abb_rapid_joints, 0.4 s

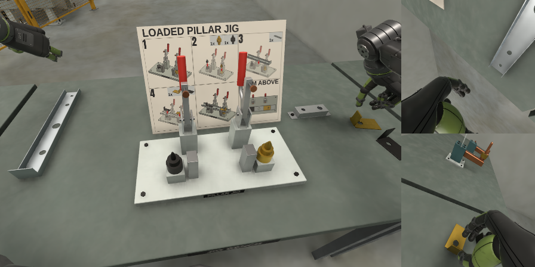R joints 98 31 -100 50 62 -94 105, 650 -392 83, 11 0 -99, 7 -100 0, 25, tips 15 26 124, 23 67 125, 6 67 125, -10 40 66, -21 39 59. L joints 122 69 -121 61 100 -46 -96, 591 644 175, 53 70 -48, -53 71 46, 81, tips 15 2 124, 24 -95 125, 7 -95 125, -10 -40 66, -21 -39 60. Torso joints 330. Base. Head 11 47. Camera 101 17 448, 67 13 -74, 19 -98 0
T_ROB_R: MoveAbsJ [98.1,30.9,-100.3,50.0,61.8,-93.6,105.5], vmax, fine, tool0;
T_ROB_R: g_MoveTo 25.2;
T_ROB_R: Set_thumb [15.2,26.4,124.2];
T_ROB_R: Set_index [23.4,66.5,125.1];
T_ROB_R: Set_middle [5.9,66.7,124.7];
T_ROB_R: Set_ring [-10.2,40.1,65.7];
T_ROB_R: Set_little [-20.9,39.1,59.4];
T_ROB_L: MoveAbsJ [122.3,68.7,-120.7,60.9,100.2,-46.3,-96.5], vmax, fine, tool0;
T_ROB_L: g_MoveTo 81.4;
T_ROB_L: Set_thumb [14.9,1.5,124.4];
T_ROB_L: Set_index [23.7,-94.7,125.4];
T_ROB_L: Set_middle [6.7,-95.1,125.2];
T_ROB_L: Set_ring [-9.7,-40.0,66.1];
T_ROB_L: Set_little [-21.0,-39.2,59.9];
Set_torso [330.4];
Set_base [0.0,0.0,0.0];
Set_head [11.0,47.2];

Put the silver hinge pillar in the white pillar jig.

T_ROB_R: MoveAbsJ [98.0,30.8,-100.3,49.9,61.8,-93.6,105.4], vmax, fine, tool0;
T_ROB_R: Set_thumb [15.3,26.4,124.1];
T_ROB_R: Set_index [23.5,66.5,125.1];
T_ROB_R: Set_ring [-10.2,40.0,65.6];
T_ROB_R: Set_little [-20.6,39.2,59.5];
T_ROB_L: MoveAbsJ [118.9,74.1,-115.1,57.7,119.7,-72.0,-97.7], vmax, fine, tool0;
T_ROB_L: g_MoveTo 78.2;
T_ROB_L: Set_thumb [14.8,0.0,124.4];
T_ROB_L: Set_index [23.7,-92.7,125.4];
T_ROB_L: Set_middle [6.8,-93.5,125.2];
T_ROB_L: Set_little [-21.0,-39.2,58.9];
Set_base [0.0,-0.2,0.0];
